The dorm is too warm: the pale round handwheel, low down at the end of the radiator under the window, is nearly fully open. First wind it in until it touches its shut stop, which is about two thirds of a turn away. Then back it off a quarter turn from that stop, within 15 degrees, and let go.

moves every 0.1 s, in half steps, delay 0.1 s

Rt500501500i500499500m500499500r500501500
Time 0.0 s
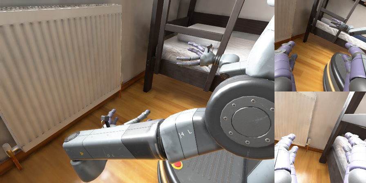C534 R582584488419507559554468578151t522413676i522587676m478587676r478413676e673521369 L499619374545507589584463460151t522588676i522412676m478412676r478588676e542537292

R489500504501500496500t500509500i500491500m500491500r500509500
R474502511502500490500t500512500i500488500m500488500r500512500 L498498498
R453500524505502483500t500510500i500489500m500489500r500511500 L495496493
R435498533506504477500t500507499i500490499m500490499r500510499 L494496489
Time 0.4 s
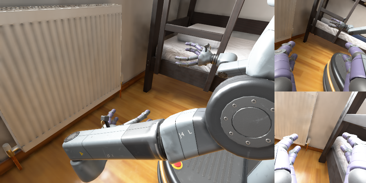C534 R578584490420511559552464577134t522423676i522577676m478577676r478423676e673522369 L499619373545507589584463460151t522588676i522412676m478412676r478588676e542537292

R423492543509506471500t500505500i500489500m500489500r500511500 L492494486
R417488552510508469500t500505500i500489500m500489500r500511500 L490488486
R413480555508508469500t500507500i500488500m500488500r500512500 L489484484
R415474556507508471500t500508500i500489500m500489500r500511500 L489484484
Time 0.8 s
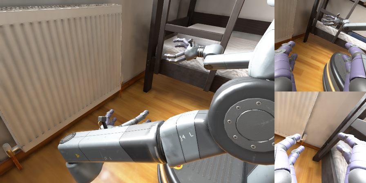C534 R560583501426522564546448572113t522431676i522563676m478563676r478437676e665529375 L497617371545507589584463460151t522588676i522412676m478412676r478588676e542536290

R419468554507510473500t500509500i500489500m500489500r500511500 L489480484
R421466553505508474500t500509500i500488500m500488500r500512500e472530576 L488478486
R422462549502506476500t500509500i500495500m500495500r500510500e482526596 L490476486
R422462547502506478500t500509500i500495500m500495500r500505500e483520607 L494474489
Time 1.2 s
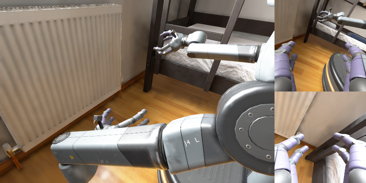C534 R542576513436533570539435566088t522442676i522549676m478549676r478451676e657536388 L494613367545507589584463461151t522588676i522412676m478412676r478588676e542536287

R421460544502504478500t500509500i500496500m500496500r500503500e475514615 L495470493
R417458544500500478500t500499500i500498500m500498500r500502500e464508619 L499470496
R413456541496494475500t500507499i500486498m500486498r500514498e453500624 L500470498
R412456539495490473500t500505500i500499500m500499500r500501500e443492624 L500470500
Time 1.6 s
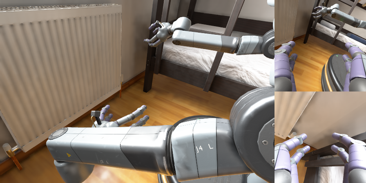C534 R524567523444542571528429564077t522449676i522546676m478546676r478456676e650540412 L494606366545507589584463461151t522588676i522412676m478412676r478588676e546535282

R416458538493486470500r500497500e438482619 L498470500
R420462536493482470500e435472612 L500472500
R430464536493478472500 L500472500
R441470534491474474500 L502476500
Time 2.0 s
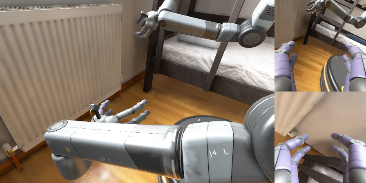C534 R508560530447555565508427568070t522455676i522544676m478544676r478457676e636536438 L493600366545507589584463461151t522588676i522412676m478412676r478588676e549534278

R451474532490472476500 L500478500
R460474531491470480500 L500482500
R466476530491468484500 L500488500
R473476528492466488500 L500490500
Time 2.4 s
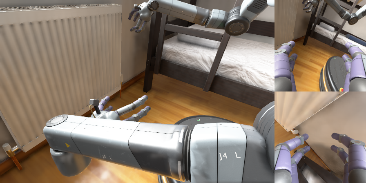C534 R495554538446569548477433571070t522455676i522545676m478545676r478456676e626527456 L494595366545507589584463460151t522588676i522412676m478412676r478588676e551534275

R477474526493466495500
R480472523492468499500
R485472518493472503500
R487474514497476508500
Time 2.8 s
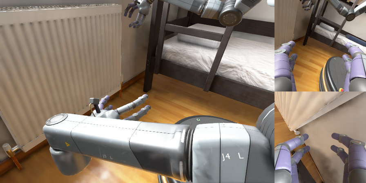C534 R490548543440574530457438566070t522455676i522545676m478545676r478456676e621518466 L494594366545507589584463461151t522588676i522412676m478412676r478588676e551534275

R488478512498480510500
R492482511499486508500
R495486507499490506500
R497490504499494504500
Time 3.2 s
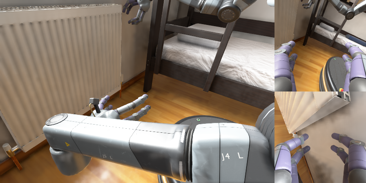C534 R488544545432571521452436561070t522455676i522545676m478545676r478456676e620514470 L494594366545507589584463460151t522588676i522412676m478412676r478588676e551534275

hold
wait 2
R500502500 L500502500
R500506500e502504502 L500506500e498506498
R500514500e502510502 L500512500e498512498
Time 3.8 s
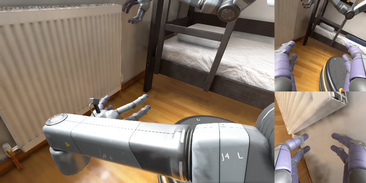C534 R487543546431569519452436560070t522455676i522545676m478545676r478456676e620513471 L493594366545507589584463460151t522588676i522412676m478412676r478588676e551534275

R500520500e500518502 L500518500e500520498
R500524500e500526500 L500526500e500526500
R500530500e500532500 L500532500e500534500
R500536500e500538500 L500536500e500538500
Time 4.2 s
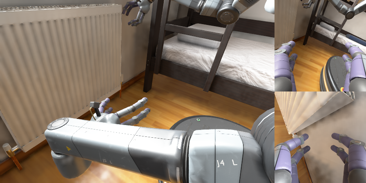C534 R487547546431570519452436560070t522455676i522545676m478545676r478456676e620517471 L494599366545507589584463460151t522588676i522412676m478412676r478588676e551538275

R500542500e500540500 L500542500e500540500
R500548500e500542498 L500548500e497542504
R500548500e500542498 L498548500e497542504
R500544500e500542500 L500544500e500542502
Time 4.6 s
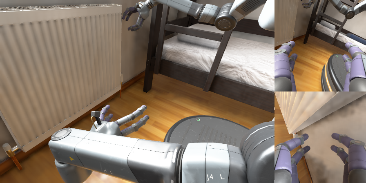C534 R487557546431570519452436560070t522455676i522545676m478545676r478456676e620526471 L493608366545507589584463460151t522588676i522412676m478412676r478588676e550547275

R500542498e500542500 L500542500e500540500
R500540498e500540500 L500540498e500540498
R500540500e500540500 L500538498e500540498
R500540500e498540500 L500540500e502540500
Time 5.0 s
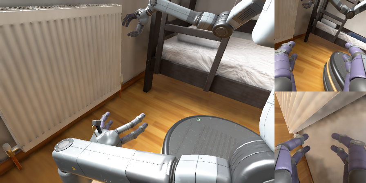C534 R487565545431570519452436560070t522455676i522545676m478545676r478456676e620535471 L493617366545507589584463460151t522588676i522412676m478412676r478588676e550556276

R500536500e500540500 L500538500e502540500
R500538500e500540500 L500538500e500540498
R500542500e500540500 L500542500e500540500
R500542500e500540500 L500542500e500540500
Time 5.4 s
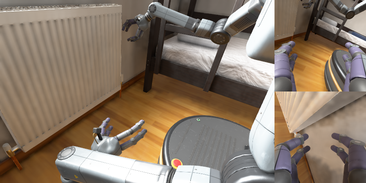C534 R487575546431569519452436560070t522455676i522545676m478545676r478456676e620544471 L493627366545507589584463460151t522588676i522412676m478412676r478588676e550565275

R500538500e500540500 L500538500e502540498
R500538500e500540500 L500540500e500540500
R500540500e500540500 L500540500e500540500
R500540500e500540500 L500538500e500540498
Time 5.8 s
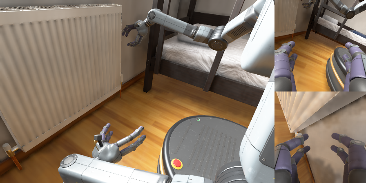C534 R487584546431569519452436560070t522455676i522545676m478545676r478456676e620553471 L493636366545507589584463460151t522588676i522412676m478412676r478588676e550574276

R500538500e500540500 L502538500e502540498
R500540500e500540500 L502542500e500540500
R500540500e500540500 L500542500e500540502
R500540500e500540500 L498538500e500540500
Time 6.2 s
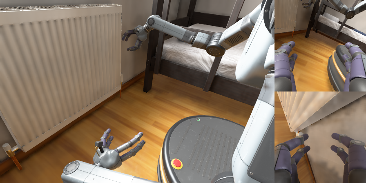C534 R487592546431569519452436560070t522455676i522545676m478545676r478456676e620562471 L494644366545507589584463460151t522588676i522412676m478412676r478588676e550583275

R500538500e500540500 L500538500e500540498
R500542500e500540500 L500542500e500540500
R500540500e500540500 L500540500e500540500
R500538500e500540500 L500538500e502540498
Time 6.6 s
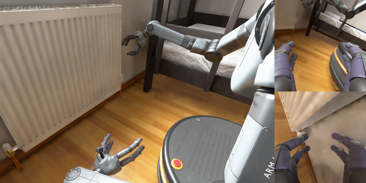C534 R487603546431570519452436560070t522455676i522545676m478545676r478456676e620571471 L493654366545507589584463460151t522588676i522412676m478412676r478588676e550592276

R500538500e500540500 L500540500e500540500
R500538500e500540500 L500540500e500540500
R500540500e500540500 L500540500e500540500
R500540500e500540500 L500540500e500540500
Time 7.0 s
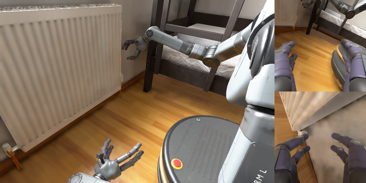C534 R487611546431570519452436560070t522455676i522545676m478545676r478456676e620580471 L493663366545507589584463460151t522588676i522412676m478412676r478588676e550601276

R500542500e500540500 L500540500e500540500
R500540500e500540500 L500540500e500540500
R500538498e500540500 L500538500e502540498
R500538500e500540500 L500538500e502540498
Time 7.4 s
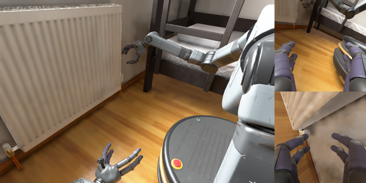C534 R487621546431570519452436560070t522455676i522545676m478545676r478456676e620589471 L493672366545507589584463460151t522588676i522412676m478412676r478588676e550610276

R502540500e500540500 L500540500e500540500
R500538500e500540500 L500540500e500540500
R500538500e500540500 L500538500e500540498
R500540500e500540500 L500538500e500540498
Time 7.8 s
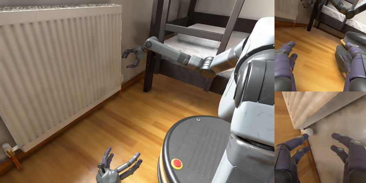C534 R487629546431570519452436560070t522455676i522545676m478545676r478456676e620598471 L493681366545507589584463460151t522588676i522412676m478412676r478588676e550619276

R500540500e500540500 L500540500e500540500
R500538500e500540500 L500538500e502540500
R500532500e500538502 L500532500e503540496
R500524500e500534502 L500524500e505534493
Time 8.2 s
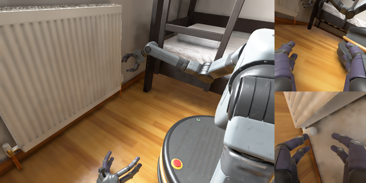C534 R487638546431570519452436560070t522455676i522545676m478545676r478456676e620607471 L493690366545507589584463460151t522588676i522412676m478412676r478588676e550628275

R500518500e500524502 L500518500e503524496
R500512500e500512500 L500512500e500514500
Re500506500 L500508500
hold
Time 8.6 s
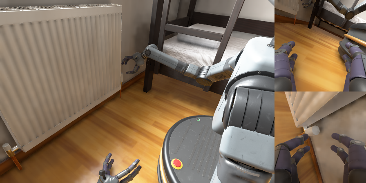C534 R487642546431570519452436560070t522455676i522545676m478545676r478456676e620613471 L494694366545507589584463460151t522588676i522412676m478412676r478588676e551633274

hold
R494506499500498500500t500502500i500498500m500498500r500502500
R488512500t500503499i500495499m500495499r500505499 L500500500
R482518499500496500500t500513498i500481497m500481497r500519497
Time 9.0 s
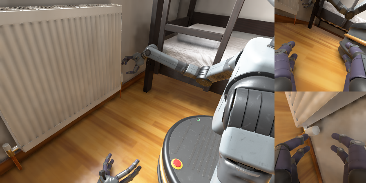C534 R487643545431570519452436559070t522455676i522544676m478544676r478456676e620613471 L494694366545507589584463460151t522588676i522412676m478412676r478588676e551634275

R480522500500494500500t500503500i500495500m500495500r500504500
R478526500500490500500t500499501i500503501m500503501r500497501
R478524500500486500500r500492502
R480524500500482500500
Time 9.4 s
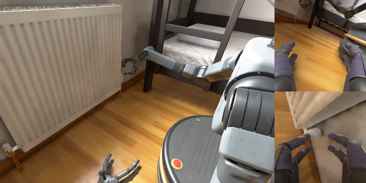C534 R482648545430570515449436557056t522461676i522536676m478536676r478464675e615612471 L494694366545507589584463460151t522588676i522412676m478412676r478588676e551634275

R481526505500480500500
R485530505500478500500
R489532504500474500500
R493534505500474500500
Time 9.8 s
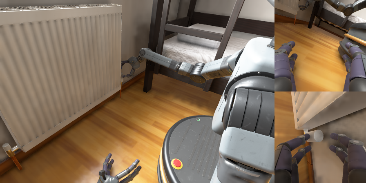C534 R478654546428570504441436548061t522460676i522540676m478540676r478460676e607608472 L494694366545507589584463460151t522588676i522412676m478412676r478588676e551634275

R495532505500476500500
R498526502500480500500
R500520502500488500500
R500514502500494500500
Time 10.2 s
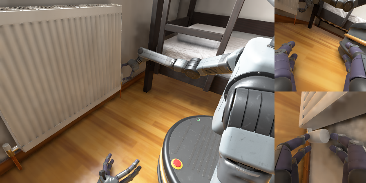C534 R476660546428569491433435537061t522460676i522540676m478540676r478460676e597601473 L494694366545507589584463460151t522588676i522412676m478412676r478588676e551634275

R500508500500498498500
hold
hold
hold
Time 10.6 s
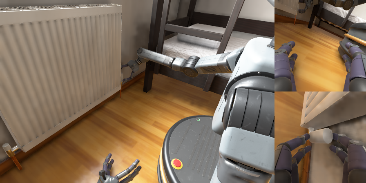C534 R476663546429569489432436535061t522460676i522540676m478540676r478460676e594599473 L494694366545507589584463460151t522588676i522412676m478412676r478588676e551634275

Rt500509500i500492500m500492500r500509500
Rt500512500i500488500m500488500r500512500
Rt500504500i500488500m500488500r500512500
Rt500498500i500501500m500488500r500513500
R500500500500502500500t500503499i500497499m500496500r500504500
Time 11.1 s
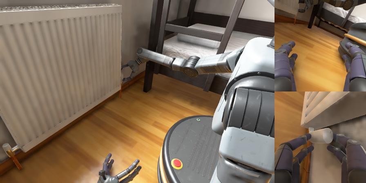C534 R477663546429570489432436535053t522464677i522536677m478530676r478470676e594599473 L494694366545507589584463460151t522588676i522412676m478412676r478588676e551634275

Rt500515497i500484496m500489496r500511496
R500500500500504502500t500524493i500469490m500478490r500522490
R500500500500508502500t500529490i500460485m500470486r500530486
R502500498502520500500m500480490r500521489
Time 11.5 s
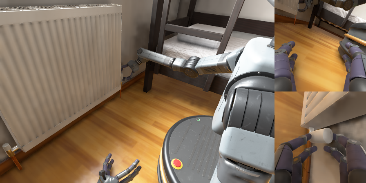C534 R477663546429570490432436536051t522465676i522535677m478515672r478485672e595600473 L494694366545507589584463460151t522588676i522412676m478412676r478588676e551634275

R505498497502534500500t500529491i500458484m500486494r500514494
R507500493502544502500
R506500491501552504500
R506500489501554504500
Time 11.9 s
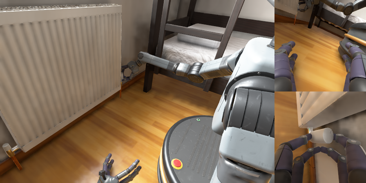C534 R478663545430571506441437550048t522467675i522534677m478507669r478493669e606609470 L494694366545507589584463460151t522588676i522412676m478412676r478588676e551634275

R504500489501554504500
R502498488503554505500
R500498488503552505500
R500498490503544505500
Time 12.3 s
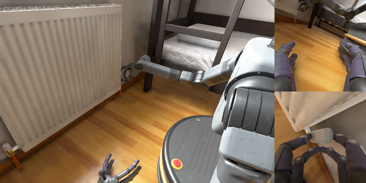C534 R479663543438571533465438570048t522467676i522534677m478507669r478493669e610619462 L494694366545507589584463460151t522588676i522412676m478412676r478588676e551634275

R499498492505534505500
R501498496506520503500
hold
hold
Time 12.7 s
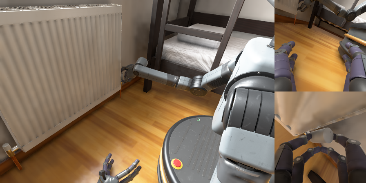C534 R480663542448571548485437576048t523467676i522534677m478507669r478493669e606623455 L494694366545507589584463460151t522588676i522412676m478412676r478588676e551634275

Rt500522494i500468489m500490495r500510495
R500498502504498503500t500507498i500489497m500496498r500504498
R500498502504496503500t500499500i500501500m500501500r500499500
R500498502504494501500t500498500i500502500m500502500r500498500
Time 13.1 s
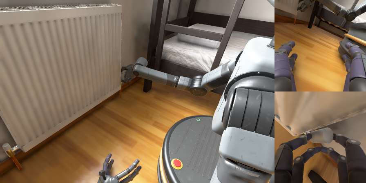C534 R480663542448571548485437576048t523466676i522534677m478507669r478493669e606623455 L494694366545507589584463460151t522588676i522412676m478412676r478588676e551634275

R499498504502482498500t500498500i500503500m500503500r500497500
R499500508499470496500t500497500i500504500m500504500r500496500
R500500512497460493500t499492500i500508499m500522504r500478504
R498500512497452493500t499492500i500504499m500524505r500475505
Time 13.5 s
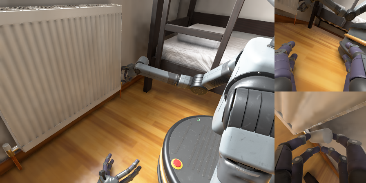C534 R479663543443571541474437573057t523462676i522538677m478511669r478490670e608621459 L494694366545507589584463460151t522588676i522412676m478412676r478588676e551634275

R498500512498448498500t500496500i500500499m500521505r500479505
R496502511498446500500t500502500i500497500m500512503r500488503
R496502511498446502500t500505500r500494501
R494500509499446506500t500505500
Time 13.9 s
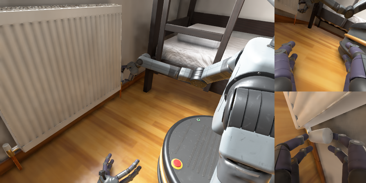C534 R478663545435573520450438561067t522455676i522541676m478535675r478466675e608613468 L493694366545507589584463460151t522588676i522412676m478412676r478588676e551634275

R494500509499452506500r500498500e450438528
R493498507497462506500m500501500e442434518
R497496504497478504500e456456508
hold
